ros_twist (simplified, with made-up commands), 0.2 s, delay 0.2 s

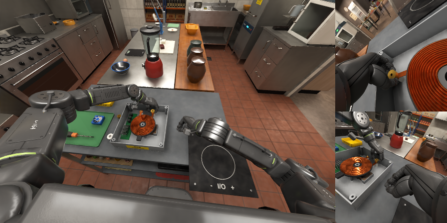R 398 -23 152, -6 43 -90, 99 16 1, 0, tips 13 36 102, 20 42 105, 4 41 105, -8 35 51, -18 34 46. L 566 150 59, 0 2 -100, -30 95 2, 17, tips 13 -25 104, 20 -55 105, 4 -55 104, -8 -34 50, -18 -34 45. Base. Head 6 51. Camera 128 8 624, 62 6 -78, 10 -99 0

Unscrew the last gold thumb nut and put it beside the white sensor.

right_twist: {linear: {x: 0.000, y: 0.000, z: 0.000}, angular: {x: 0.00, y: 0.00, z: 0.00}}
right_gripper: {position: 0.000}
right_thumb: {thumb_x: 0.000, thumb_y: 0.000, thumb_z: 0.000}
right_index: {index_x: 0.000, index_y: 0.000, index_z: 0.000}
right_middle: {middle_x: 0.000, middle_y: 0.000, middle_z: 0.000}
right_ring: {ring_x: 0.000, ring_y: 0.000, ring_z: 0.000}
right_little: {little_x: 0.000, little_y: 0.000, little_z: 0.000}
left_twist: {linear: {x: -0.005, y: -0.004, z: -0.004}, angular: {x: -0.01, y: 0.01, z: 1.19}}
left_gripper: {position: 0.002}
left_thumb: {thumb_x: 0.000, thumb_y: 0.000, thumb_z: 0.000}
left_index: {index_x: 0.000, index_y: 0.000, index_z: 0.000}
left_middle: {middle_x: 0.000, middle_y: 0.000, middle_z: 0.000}
left_ring: {ring_x: 0.000, ring_y: 0.000, ring_z: 0.000}
left_little: {little_x: 0.000, little_y: 0.000, little_z: 0.000}
cmd_vel: {linear: {x: 0.000, y: 0.000}, angular: {z: 0.00}}
head: {pan: 0.00, tilt: 0.00}
